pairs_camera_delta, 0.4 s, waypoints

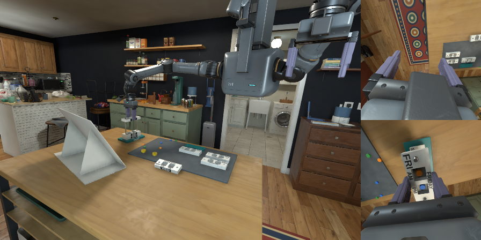R -354 -19 1175, -5 97 23, -84 -17 52, 50. L 337 -120 415, -5 97 23, -73 -19 66, 94. Base. Camera 432, 5 -97 -23

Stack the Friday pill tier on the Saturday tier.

R: position x=-3 y=+50 z=+12 grip=-10 | L: position x=+0 y=+0 z=+0
